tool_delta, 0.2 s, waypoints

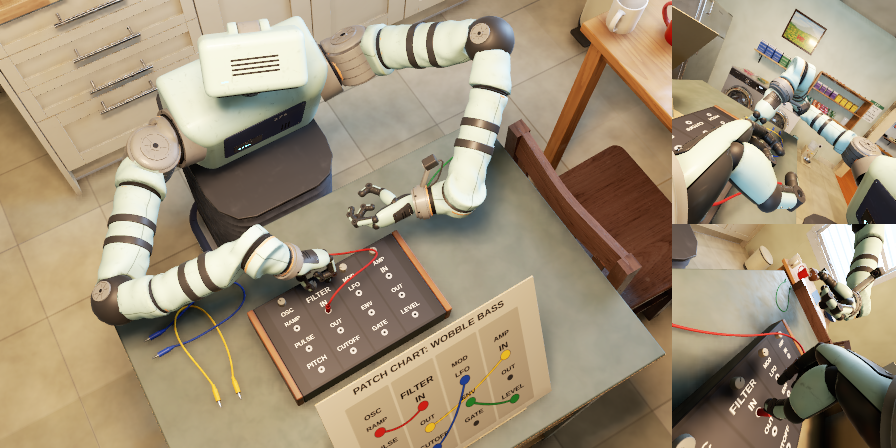R -57 1303 526, 11 96 -24, 87 3 49, 12, tips 12 22 105, 13 57 105, 5 37 63. L 9 1232 664, -83 23 50, 51 -4 86, 14, tips 14 -21 91, 14 -59 92, 5 -37 63. Base. Camera 1414, -2 89 45, 100 2 0

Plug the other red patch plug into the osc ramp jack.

R522500494506509488501t500499500i500499500m500500500 L499500500t501500500i500500500m500500500 B500500500
